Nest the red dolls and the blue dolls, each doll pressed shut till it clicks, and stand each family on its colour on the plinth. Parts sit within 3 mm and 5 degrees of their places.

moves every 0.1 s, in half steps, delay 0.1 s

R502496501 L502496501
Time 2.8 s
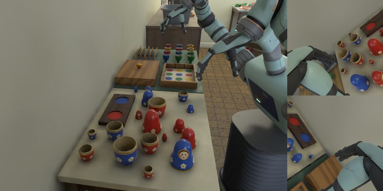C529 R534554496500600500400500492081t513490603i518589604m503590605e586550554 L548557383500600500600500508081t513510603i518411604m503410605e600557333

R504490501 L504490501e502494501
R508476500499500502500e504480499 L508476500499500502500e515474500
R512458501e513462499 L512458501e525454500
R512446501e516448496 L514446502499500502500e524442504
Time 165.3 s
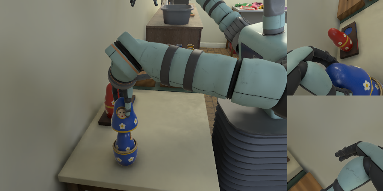C529 R501524497500600500400500501081t513490603i518589604m503590605e569513547 L484576375500600500541500409046t513491605i520433605m506432605e559538325

L502508500
hold
hold
hold
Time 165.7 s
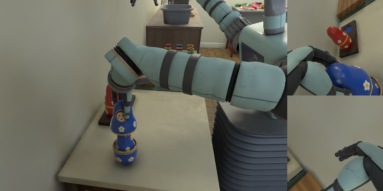C529 R501524497500600500400500501081t513490603i518589604m503590605e569513547 L484578375500600500542500409046t513491605i520433605m506432605e559538325

hold
L502516500
L502536502500500498500
L502544502
L502544500
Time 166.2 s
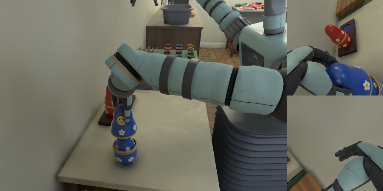C529 R501524497500600500400500501081t513490603i518589604m503590605e569513547 L484584375501600500542500409046t513491605i520433605m506432605e558541325

L502544500
L504540500
L504526500
L502512500
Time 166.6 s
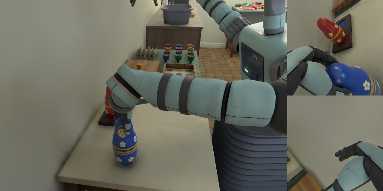C529 R501524497500600500400500501081t513490603i518589604m503590605e569513547 L484594375501600500542500409046t513491605i520433605m506432605e558545324

L502508500
L502506500
L502508500
L502510500
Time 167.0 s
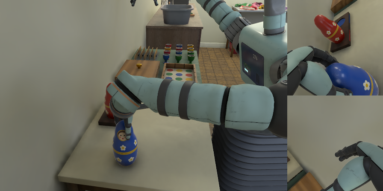C529 R501524497500600500400500501081t513490603i518589604m503590605e569513547 L484595375500600500542500409046t513491605i520433605m506432605e558546324

Lt503476496i498513498m499511498
hold
hold
L502490498
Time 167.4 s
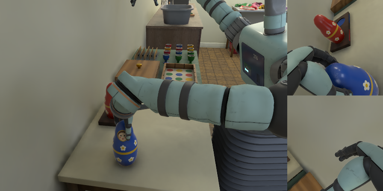C529 R501524497500600500400500501081t513490603i518589604m503590605e569513547 L484596375500600500542500409046t513491605i520433605m505432605e558546324

L502470498e500484504
L502440500e499476506
L504416502e499472508
L503400504e494466513
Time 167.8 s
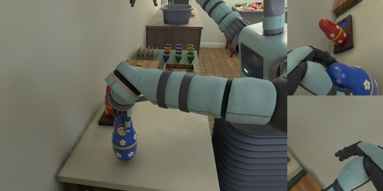C529 R501524497500600500400500501081t513490603i518589604m503590605e569513547 L483588375501600500542500409046t514492605i520433605m505433605e558543325

L503396508t500475495e492466519
L501400526e485466526
L496410546e477468536
L494428568e470468545
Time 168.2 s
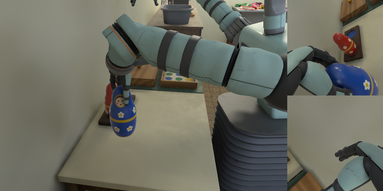C529 R501524497500600500400500501081t513490603i518589604m503590605e569513547 L483564380501600500542500409046t513491605i520433605m505432606e556533330

L491448586
L492464596
L494476600
L492480600
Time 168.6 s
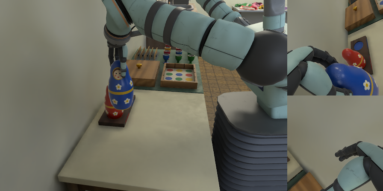C529 R501524497500600500400500501081t513490603i518589604m503590605e569513547 L481556401501600500542499409046t513491605i520433605m505432606e549528341

L492484600e463490568
L492482600e467488574
L492482600e466498578
L492482602
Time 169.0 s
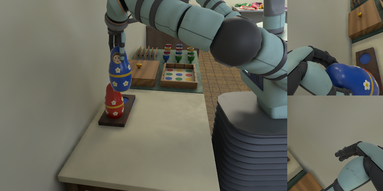C529 R501524497500600500400500501081t513490603i518589604m503590605e569513547 L478553423501600500542499409046t513491605i520433605m505432606e541526357

L492484600
L492486600
L492488598e479514604
L492504596e487526603
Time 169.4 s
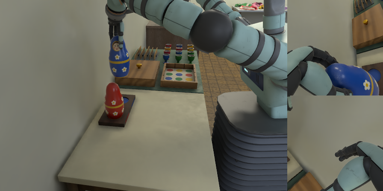C529 R501524498500600500400500501081t513490603i518589604m503590605e569513547 L476550446501600500542499409046t513491605i520433605m505432606e537526378

L491528588t500476496e494524596
L494556566
L497580540502500502500
L500594514
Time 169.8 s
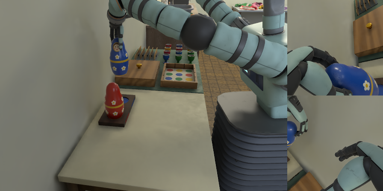C529 R501524498500600500400500501081t513490603i518589604m503590605e569513547 L474562461501600500542499409046t512491605i520433605m505432606e535533391

L502596498
L503582494
L504564497
L504546499
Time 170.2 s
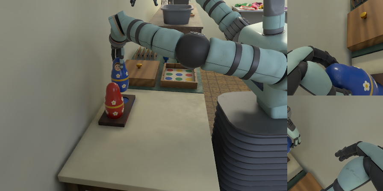C529 R501524497500600500400500501081t513490603i518589604m503590605e569513547 L473581462501600500542500409046t512491605i520433605m505432606e532542387

L504530499
L504514499
L504504497e499502506
hold
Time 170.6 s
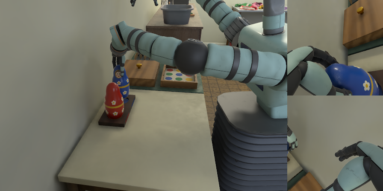C529 R501524498500600500400500501081t513490603i518589604m503590605e569513547 L474587462501600500542500409046t512491605i520433605m505432606e531544386

L502496496
hold
hold
hold
hold
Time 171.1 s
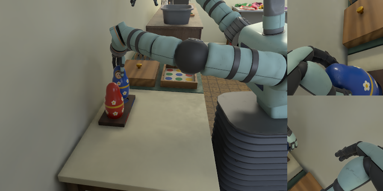C529 R501524498500600500400500501081t513490603i518589604m503590605e569513547 L473587462501600500542500409046t512491605i520433605m505432606e531544386

hold
L504496497
hold
L504494497
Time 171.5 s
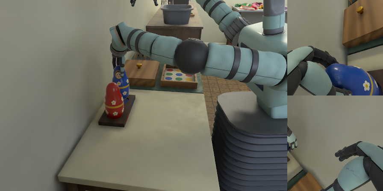C529 R501524498500600500400500501081t513490603i518589604m503590605e569513547 L474587461501600500542500409046t512491605i520433605m505432606e531544386

L504494497
hold
hold
L502508498
L502520500
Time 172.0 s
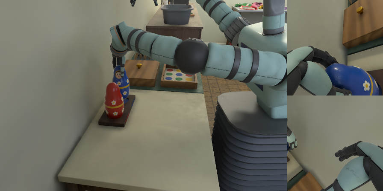C529 R501524498500600500400500501081t513490603i518589604m503590605e569513547 L474587461501600500542500409046t512491605i520433605m505432606e531545386

L502522498
L504516499
L504508499
L504504497
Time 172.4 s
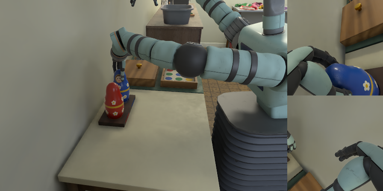C529 R501524498500600500400500501081t513490603i518589604m503590605e569513547 L473592462501600500542500409046t512491605i520433605m505432606e531547385

Lt502476496
L502498496
hold
L502498498
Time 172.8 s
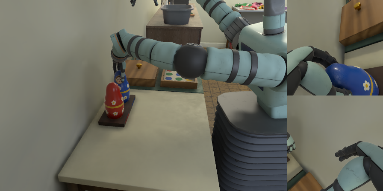C529 R501524498500600500400500501081t513490603i518589604m503590605e569513547 L474592462501600501542500409046t512491605i520433605m505432606e531547385

Lt502481498i499510499m500508499
Lt500494500i500503500m500503500
Lt500501500i500499500m500499500
Lt500501500i500499500m500499500
Lt500501500i500498500m500498500
Lt500502500i500498500m500498500
Lt500505500i500494500m500494500
Lt500505500i500493500m500493500
